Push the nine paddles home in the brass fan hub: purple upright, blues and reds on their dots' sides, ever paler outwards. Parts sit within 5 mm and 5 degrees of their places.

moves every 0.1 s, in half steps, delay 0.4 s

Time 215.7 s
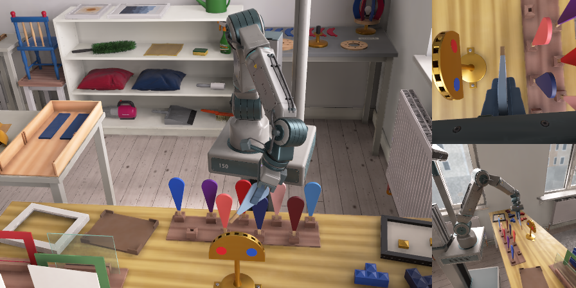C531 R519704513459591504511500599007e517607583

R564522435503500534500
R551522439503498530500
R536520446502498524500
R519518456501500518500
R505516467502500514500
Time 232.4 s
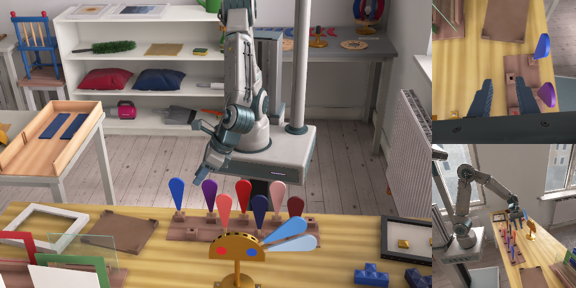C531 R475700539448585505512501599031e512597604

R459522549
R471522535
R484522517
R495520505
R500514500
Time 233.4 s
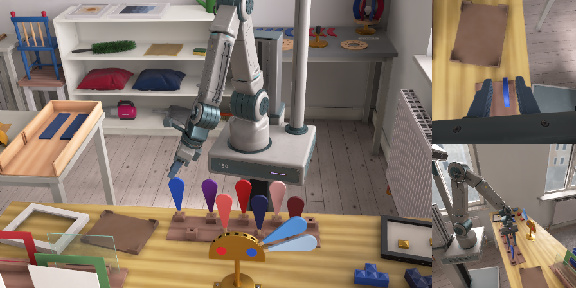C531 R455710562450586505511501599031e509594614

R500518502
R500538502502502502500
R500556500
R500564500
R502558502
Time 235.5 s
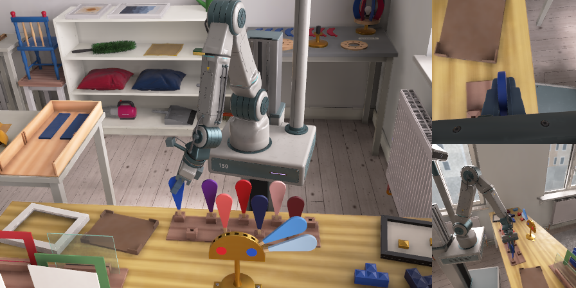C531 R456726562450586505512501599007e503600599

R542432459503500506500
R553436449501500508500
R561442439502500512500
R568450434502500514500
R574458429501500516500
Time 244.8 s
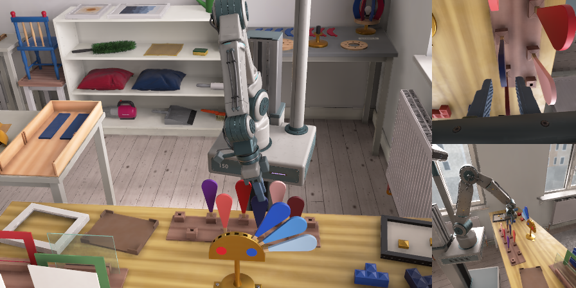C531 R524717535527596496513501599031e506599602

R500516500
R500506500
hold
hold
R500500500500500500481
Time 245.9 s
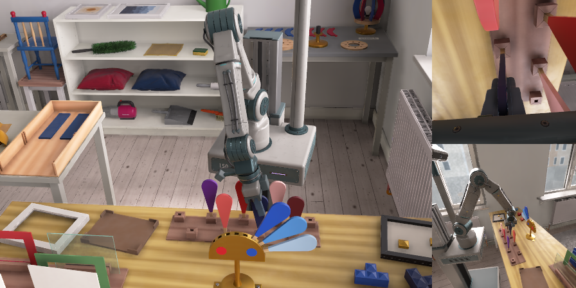C531 R525731535527596496513500599007e500605591

R500440500
R499428492500500502500
R497426480501500504500
R498424464501500506500
R496424448501500508500
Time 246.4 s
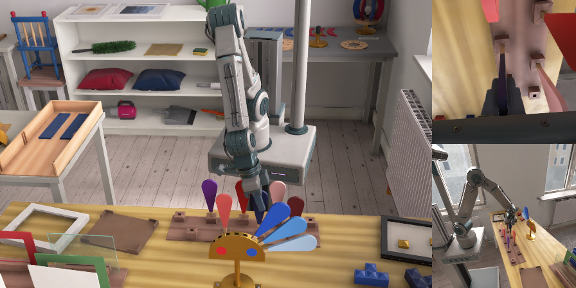C531 R525724535527596496513501599007e502603594

R495426434502500512500
R493430422502500514500
R494434414503500516500
R494440410501500516500
R494448410501500516500
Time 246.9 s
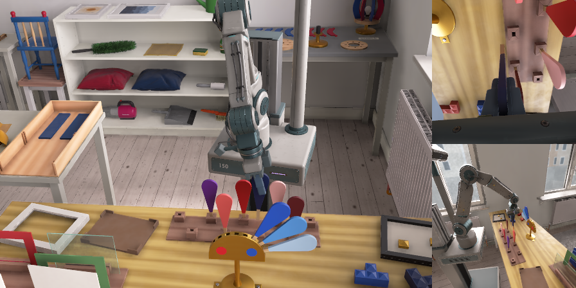C531 R524704526522598497513501599007e508598602

R492458414501500516500
R493468422500500514500
R495476432500498512500
R495484444500500510500
R495492458499500508500
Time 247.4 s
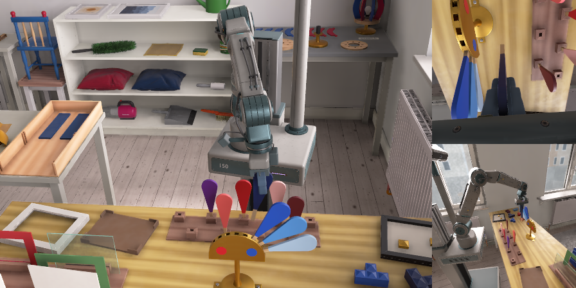C531 R522687503507600499512500599007e509604590

R496502474
R496510488500500502500
R495510497
hold
hold
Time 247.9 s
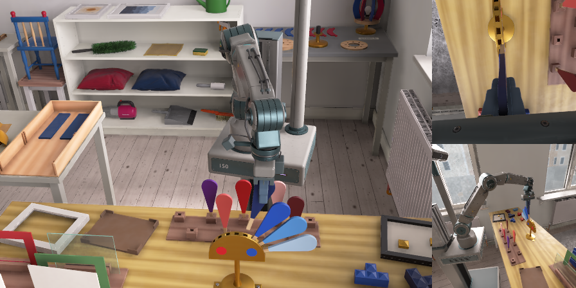C531 R521683488497600499512501599007e511613576

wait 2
R498506502
R496510503
R494512501
R496512501
R496516501
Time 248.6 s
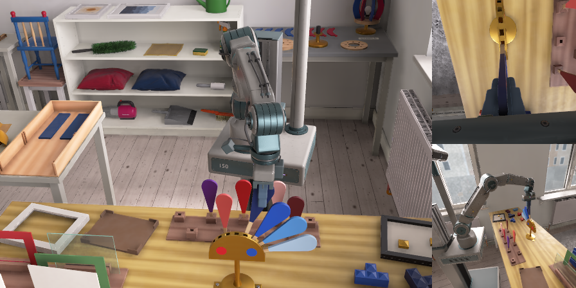C531 R520684487497600500512501599007e511614574

R494518501
R492522501
R492526501
R492526501
R492526501
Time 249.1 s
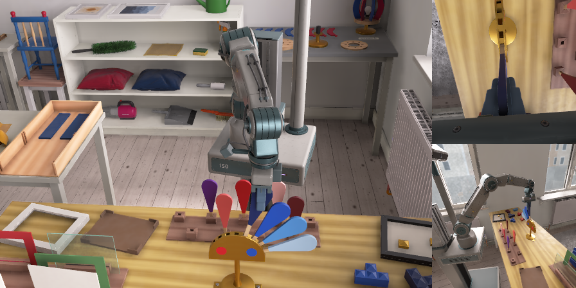C531 R519687487497600500512501599007e511614574

R492522501
R494516501
hold
hold
R496506499
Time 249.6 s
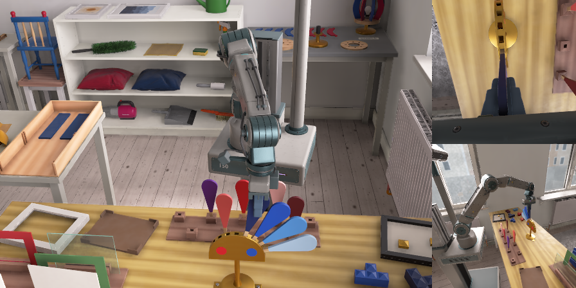C531 R517693487497600500512501599007e510615573

R498500498
R500498500
hold
hold
R500498500
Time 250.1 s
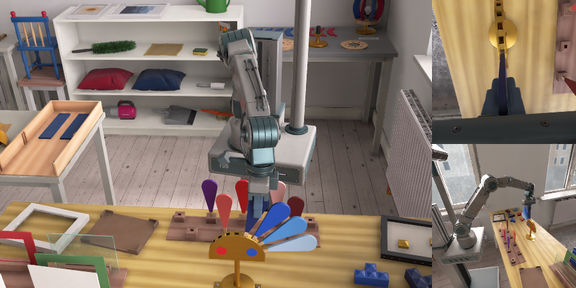C531 R517693487497600500512501599007e510615573

hold
hold
hold
R500498500500500500524
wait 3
R502492500
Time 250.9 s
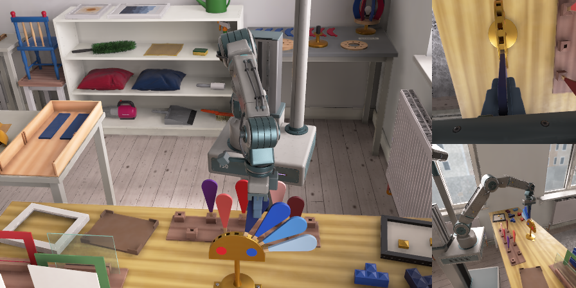C531 R517693487497600500512501599007e510615573

R506480501
R502474500
R488476500501500504500
R468482505501500506500
R455486511499500508500
R447492523500500510500
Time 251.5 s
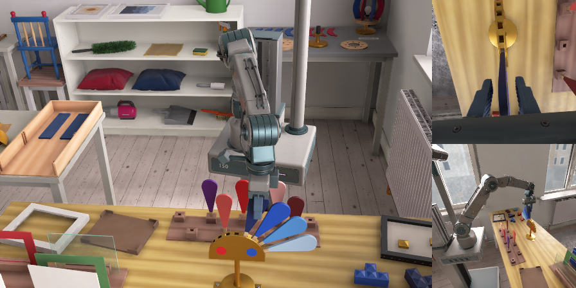C531 R518691487497600500512500599031e510615573

R445498537502500512500
R446504555502500514500
R445506572503500516500
R449510585503500516500
R452516595503500518500
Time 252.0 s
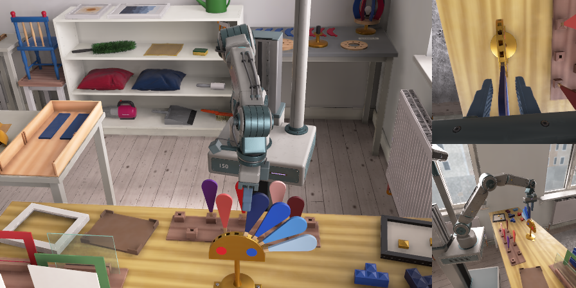C531 R509686490491600500512501599031e509612577

R456522602503500518500
R462524605503500518500
R467526607503500520500
R471530606503500518500
R476534603503500516500
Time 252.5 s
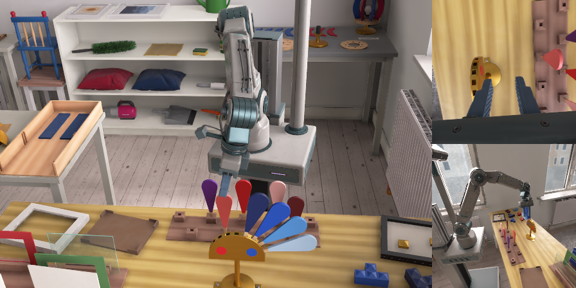C531 R495689510477597502512501599031e510602592

R477536597502500514500
R481536586502500512500
R486536575502500510500
R490534562501500508500
R492532548501500506500
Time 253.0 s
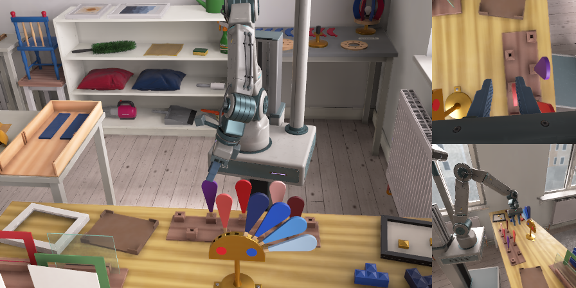C531 R486697538461592504512501599031e515595610

R495528531
R498524512
R500518502
hold
R500502500
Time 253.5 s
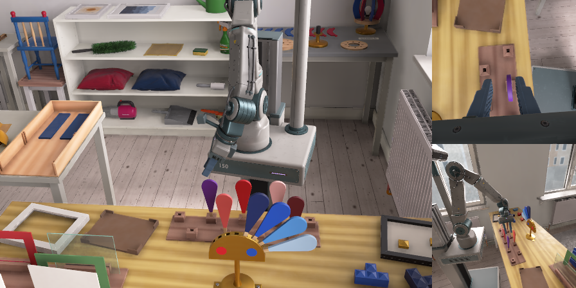C531 R482706557453588504511502599031e517593618

hold
hold
hold
R500516500500500502500
R500536498
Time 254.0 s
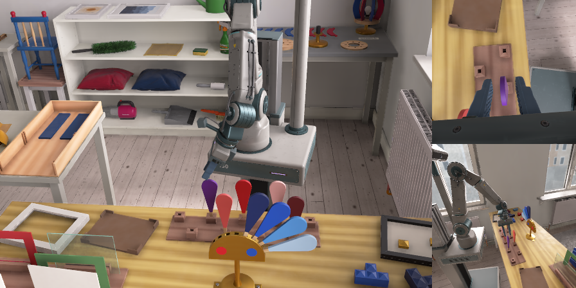C531 R482710559453588504511501599031e517594616

R500556498
R500564500
R500560500502500500500
R500546500500500500488
R500528500500500500500
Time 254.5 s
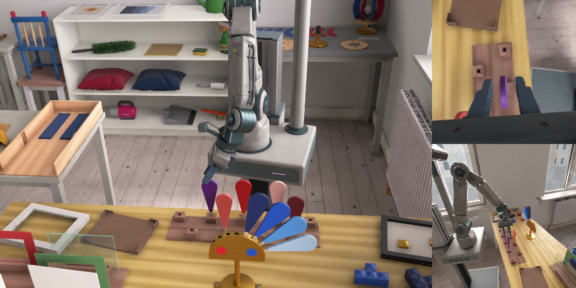C531 R482715558452588504512501599031e516594612

R500514502
R500506500
R500502500
hold
R500500500500500500481
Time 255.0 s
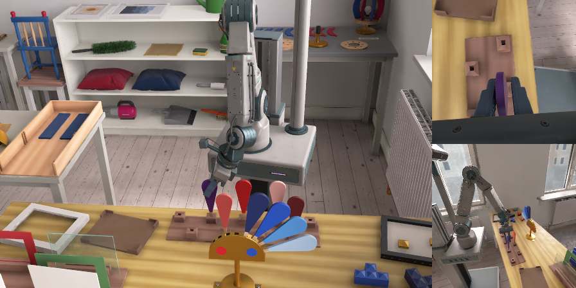C531 R482728559452588505512500599019e512599598

hold
hold
hold
R500498500
R500486500
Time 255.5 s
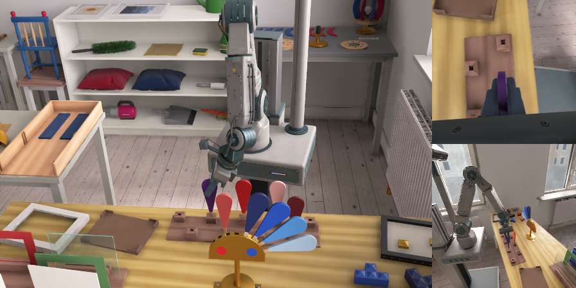C531 R482728559452588505512500599007e512599597

R498468500
R498448500
R500434498
R498426486500500502500
R496426472
R495426456500500502500
R495426444
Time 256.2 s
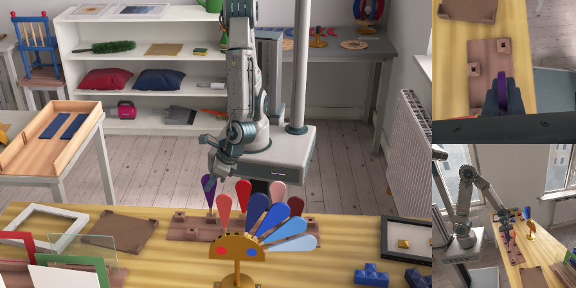C531 R482722559452588505512500599007e513597604

R497428432501500504500
R501432421
R510438411
R515442406
R523450403
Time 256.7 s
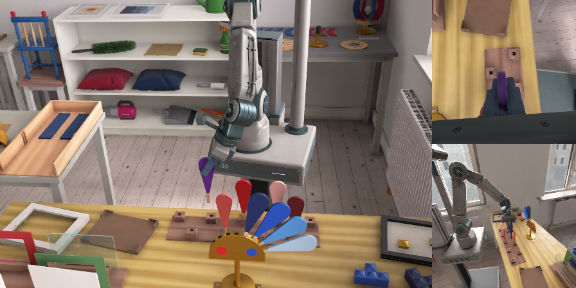C531 R481702550451587505512501599007e516594614

R531456402
R537464401
R541470402498500498500
R540478408
R539484415498500498500
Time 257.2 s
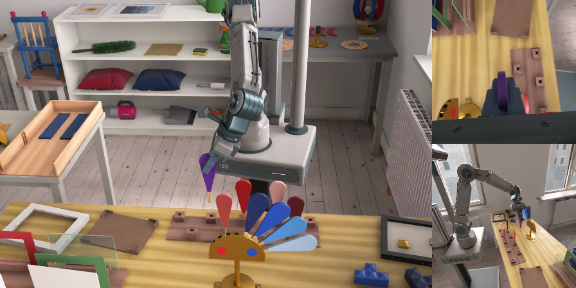C531 R484685526450587506512500599007e515597603

R535490426498500498500
R530494436500500498500
R525500451500500498500
R517506467
R509510482
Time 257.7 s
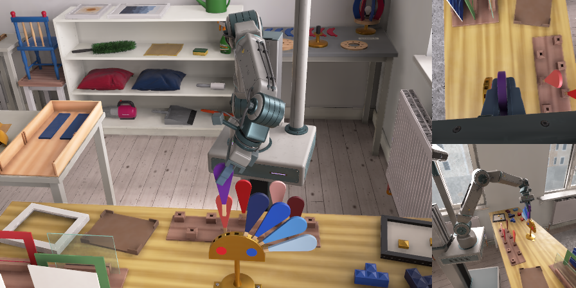C531 R495677501452587505512501599007e515607583

R501512496
hold
hold
R500500500
hold
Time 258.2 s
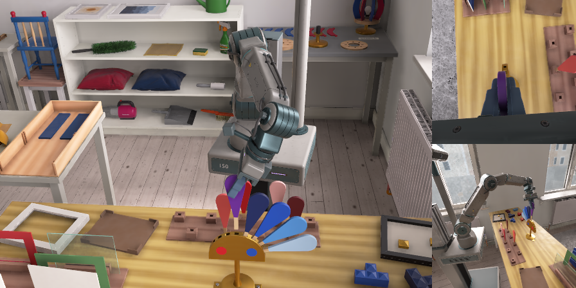C531 R501678489453588505512501599007e517614573

hold
hold
hold
R498500500
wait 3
R500506502
R500512502
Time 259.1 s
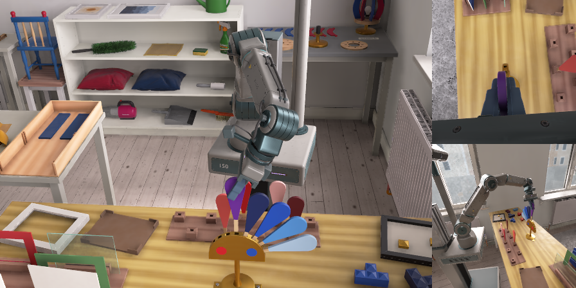C531 R501679489453588505512501599007e517615573

R500514500
R500514500
R500516500
R500518502
R500524500
R500526500
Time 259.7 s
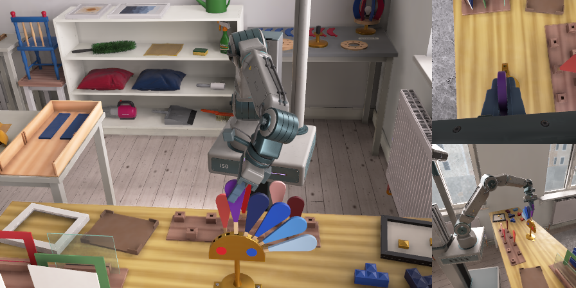C531 R501682489453588505512501599007e517615572

R500528500
R500526500
R500520500e491504497
R500518500
R498520500
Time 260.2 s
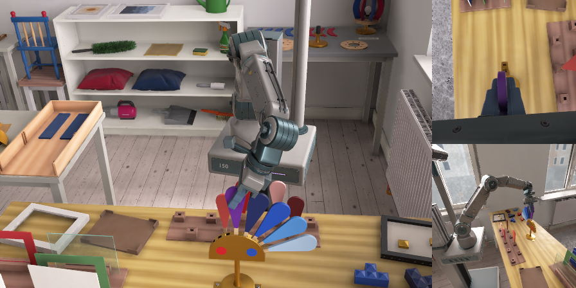C531 R501687489453588505512501599007e517615572

hold
hold
R500526498
R500530498
R500532498
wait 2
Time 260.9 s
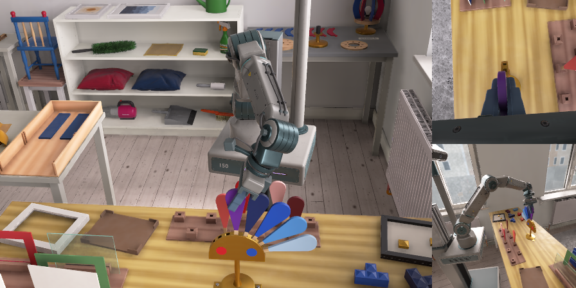C531 R501688490452588504512502599007e516616571

R498538498
R498544498
hold
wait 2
R498548498
R498552498
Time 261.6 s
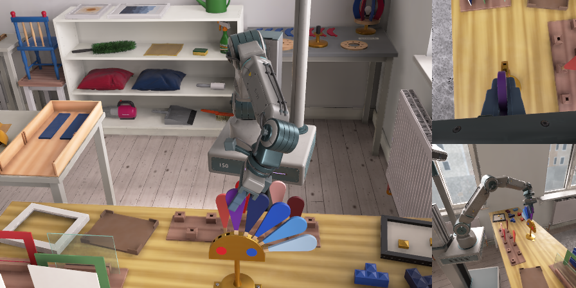C531 R501688490452588504512502599007e516616571

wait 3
R498526498
R498504498
R498500498
hold
hold
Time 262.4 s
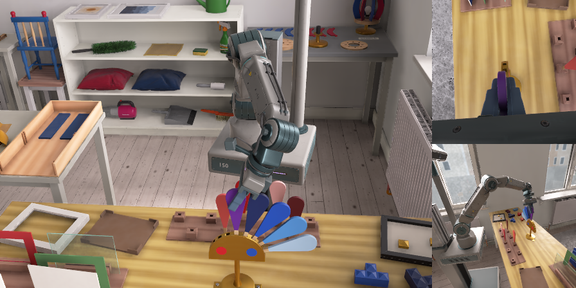C531 R501688490452588503512503599007e516616571

hold
R500498500500500500524
hold
hold
hold
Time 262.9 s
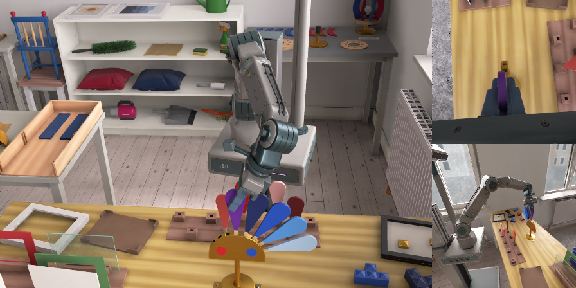C531 R501688489453588505512501599007e516616571

R500500500
R500488500
R502474500
R510460500499500494500
R520452499498500490500
R531450503499500484500
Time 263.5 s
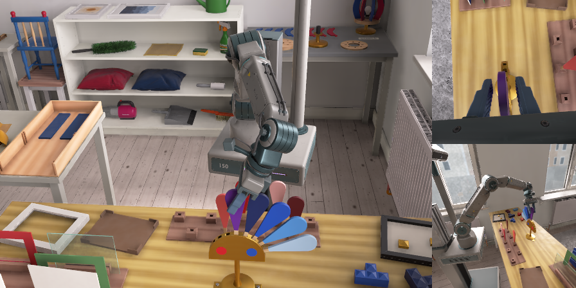C531 R501688489453588505512501599031e516616571

R542458511499500480500
R551468526498500476500
R557480539496500472500
R565498552495500468500
R569514562497500468500
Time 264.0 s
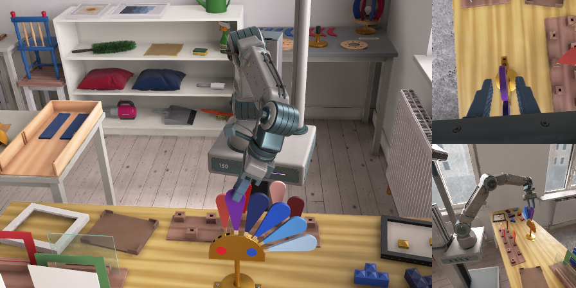C531 R505677489459591504512501599031e516614574

R574530569499500466500
R575544573496502464500
R571556574496502464500
R566564570496500464500
R561572565497500466500
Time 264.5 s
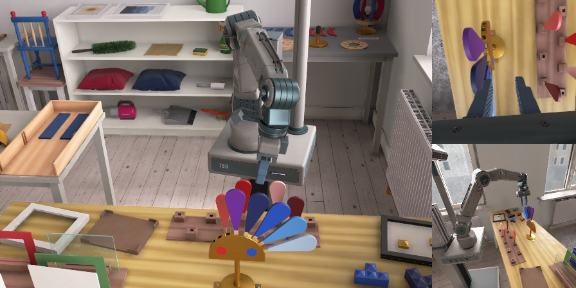C531 R521674501484599501512501599031e514605586

R555576562497500470500
R548574557498500476500
R542570550499500482500
R533562539500500486500
R523552529498500490500
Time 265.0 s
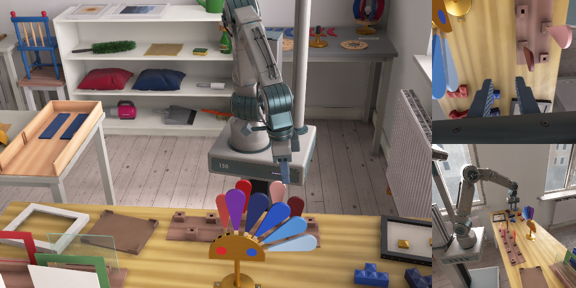C531 R540689519516599497513501599031e513598601

R513538516499500494500
R505524505
R500512500
hold
hold
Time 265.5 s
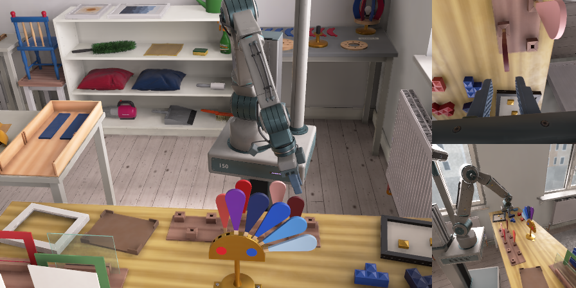C531 R551707531532595495513501599031e512598601

hold
R500520500
R500542500
R500560498
R500568498
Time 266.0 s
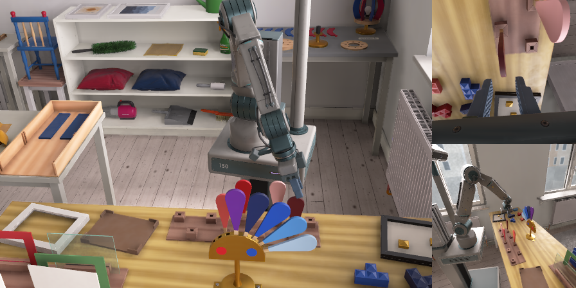C531 R551711532533594495513501599031e511599599

R500564500
R500552502500500500488
R500532502
R500516500
hold
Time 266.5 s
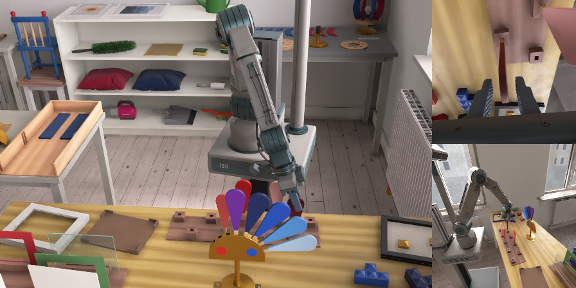C531 R551724532533594495513500599031e509603591

R500502500
R500500500500500500481
hold
hold
hold
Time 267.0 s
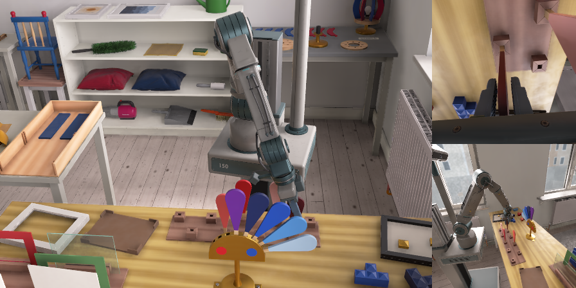C531 R551731532533594495513500599019e507607584

R498498500
R498486500
R500470500
R500448500
R498432498
R485426494
R470428489500500498500
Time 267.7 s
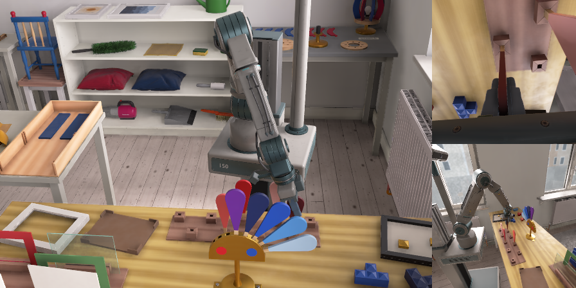C531 R551730532533594495513500599007e507606585

R452428481499500494500
R439430475499500492500
R428432469499500492500
R421438464500500490500
R414444459500500488500
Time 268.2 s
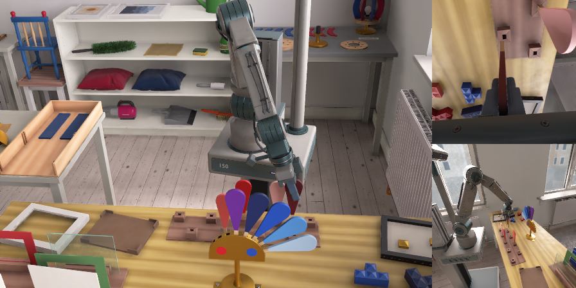C531 R548712531533594495513501599007e509600598

R410450456498500486500
R409456454498500486500
R409462450498500486500
R410468444498500486500
R415470439498500488500
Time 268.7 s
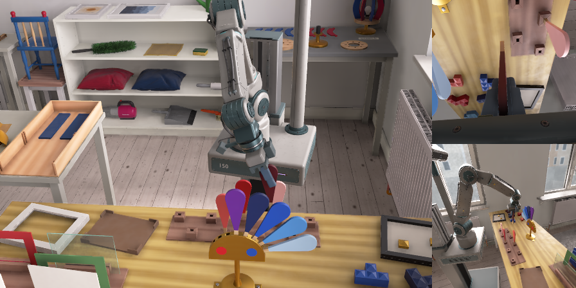C531 R528694522541591494513500599007e502599603

R425476437498500488500
R435480438498500490500
R450488441498500490500
R465492445499500492500
R480498453499500494500
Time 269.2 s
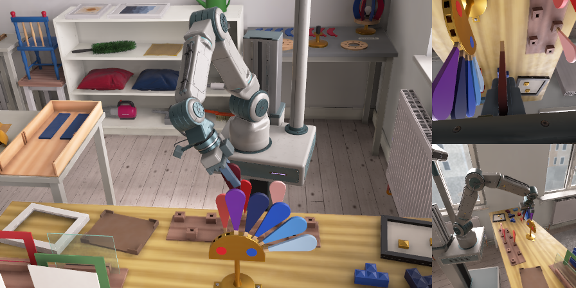C531 R504684508552585493513501599007e488607595

R492502463499500496500
R500508478
R503512491
R502508500
hold
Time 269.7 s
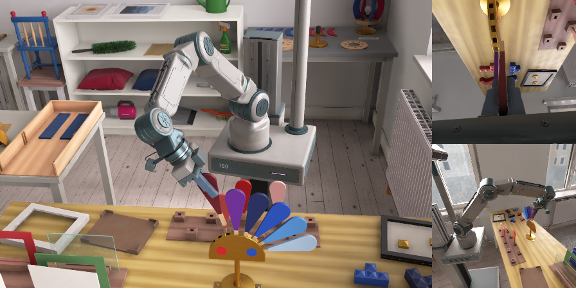C531 R491681493559580492512500599007e478620582

hold
R504506501
R506510501
R506512501
R504512499
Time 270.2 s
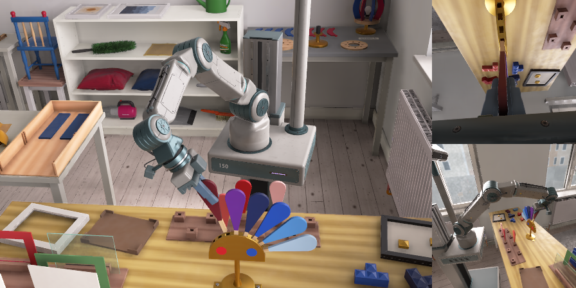C531 R491683490560580492512501599007e478622579

R504514499
R506518499
R506522499
R508526499
R508526499
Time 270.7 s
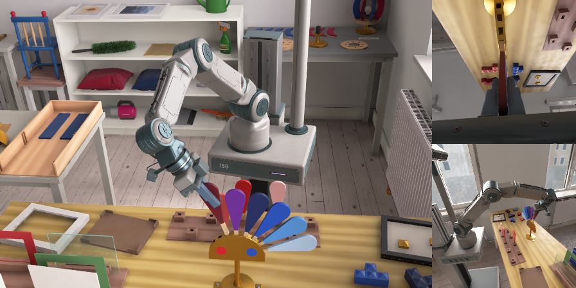C531 R493686490560580492512501599007e478622579

R508526501
R508526501
R508526499
R510530498
R510534498
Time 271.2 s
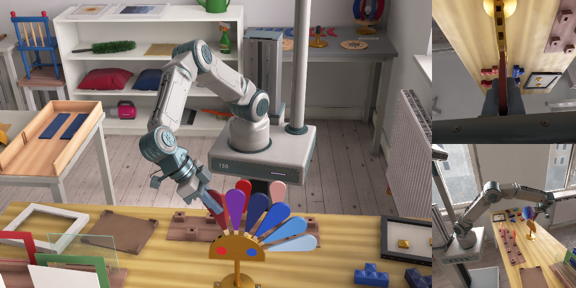C531 R494691490560580492512501599007e477623578

hold
hold
R506518497
R502502498
R500500498
hold
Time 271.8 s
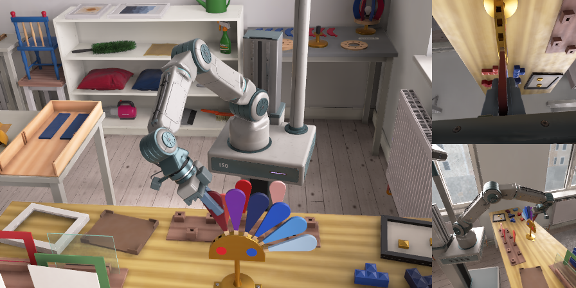C531 R494692490560579491513502599007e477624578

R500500500
R498500500
R498500500500500498524
hold
hold
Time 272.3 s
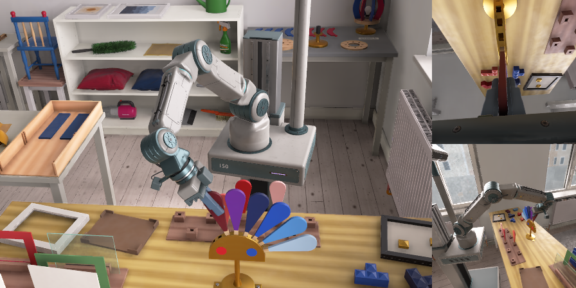C531 R495692490560580492512500599007e478624578

hold
R500498500
R496486501
R492474501500500502500
R490460502501500506500
R494452501502500510500
